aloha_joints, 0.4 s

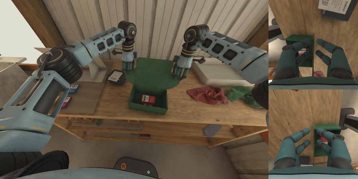R joints 103 25 -95 62 -79 96 39, 582 -165 1052, -2 0 -100, -100 4 2, 16, tips 18 -16 131, 19 16 131, -19 16 130, -19 -16 130. L joints 98 18 -87 56 -86 100 38, 589 130 1051, -3 0 -100, 100 -1 -3, 14, tips 19 16 130, 19 -15 130, -19 -15 130, -19 15 130. Torso joints 699. Base. Head 10 48. Camera 133 14 1397, 66 12 -75, 17 -98 0
[1.712, 0.310, -1.521, 0.969, -1.500, 1.741, 0.663, 0.13, 0.019, 0.016, 0.130, 0.019, -0.015, 0.130, -0.019, -0.015, 0.130, -0.019, 0.015, 0.130, 1.791, 0.431, -1.665, 1.081, -1.382, 1.679, 0.687, 0.14, 0.018, -0.016, 0.131, 0.019, 0.016, 0.131, -0.019, 0.016, 0.130, -0.019, -0.016, 0.130, 0.699, 0.000, 0.000, 0.000, 0.175, 0.837]

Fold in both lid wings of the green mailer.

[1.688, 0.326, -1.527, 1.000, -1.508, 1.714, 0.676, 0.04, 0.019, 0.010, 0.131, 0.019, -0.009, 0.131, -0.019, -0.010, 0.131, -0.019, 0.010, 0.131, 1.769, 0.446, -1.671, 1.108, -1.392, 1.651, 0.697, 0.01, 0.018, -0.007, 0.131, 0.019, 0.008, 0.131, -0.019, 0.009, 0.131, -0.019, -0.010, 0.131, 0.699, 0.000, 0.000, 0.000, 0.175, 0.837]
